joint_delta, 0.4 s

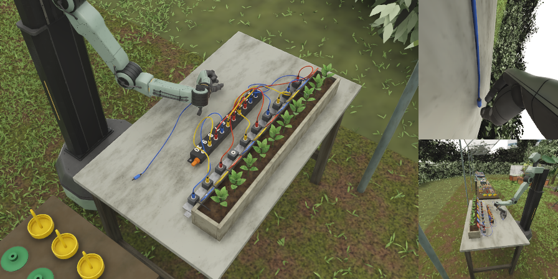R joints -13 25 71 70 -102 -159, 556 343 831, 26 84 -47, -95 31 3, 6, tips 19 38 148, 21 74 150, 8 52 90, -13 48 80. Torso joints 592. Base. Camera 1405 -924 2270, -37 52 -77, 81 58 0

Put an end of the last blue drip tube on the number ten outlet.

R504500455504516447498t500500500i500498500m500500500r500500500 B500500500
